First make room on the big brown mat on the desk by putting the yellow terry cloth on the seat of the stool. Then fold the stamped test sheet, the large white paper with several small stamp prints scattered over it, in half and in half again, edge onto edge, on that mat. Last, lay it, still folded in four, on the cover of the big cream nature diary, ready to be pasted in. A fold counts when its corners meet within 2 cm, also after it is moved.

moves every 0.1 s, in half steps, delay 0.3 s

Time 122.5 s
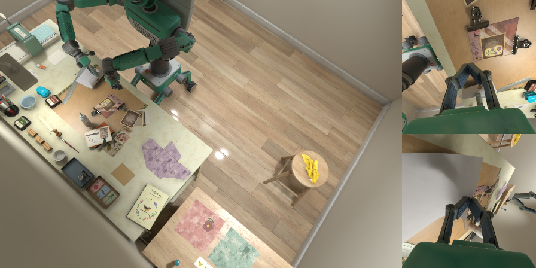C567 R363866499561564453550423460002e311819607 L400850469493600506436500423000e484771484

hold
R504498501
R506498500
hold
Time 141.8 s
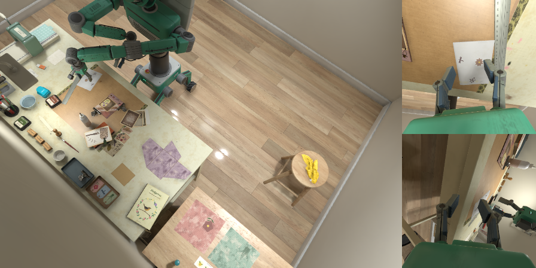C567 R391878527454553429472415455045e333830573 L346866492500600501404500526056e431805505

R495504487489504509500e531470485 L503496503500504500500
R496502493493502504500e511488494
R499500499e497498500
Re496498502
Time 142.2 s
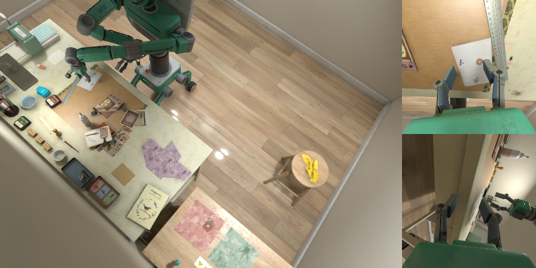C567 R392882523441536428478407472046e350821561 L346865491499600500408500539056e430806506

hold
hold
hold
L503498500
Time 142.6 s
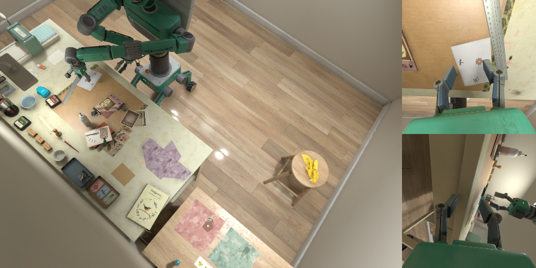C567 R391882523440534427478406474046e352820560 L345865491500600500408500540056e430806507

L501508499
L499528499
L496546499500498500500
L493556499
L496550499
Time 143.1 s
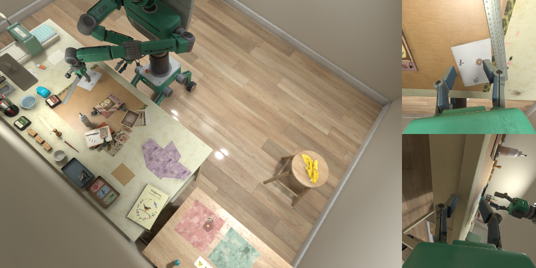C567 R392882523440534427478406474046e352820560 L345866491500600500408500540056e429807506

L500534500
L503520500
L504514501
L504508501499500499500
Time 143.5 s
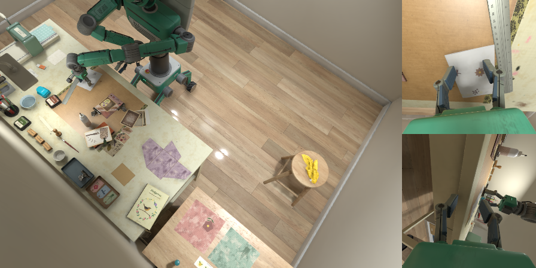C567 R392882523441534427478406474046e352820560 L344877490500600500408500539056e427815508

L504502501
hold
hold
hold
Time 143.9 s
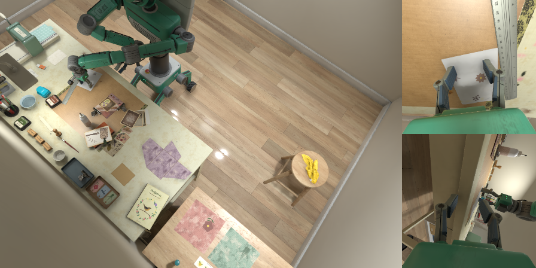C567 R392882523441534427478406474046e352820560 L343881490500600500408500539056e426817508

L504500501500500500500
L510502501500502500500
L524502501500506500500
L540502499501512499500
L551500495501516499500
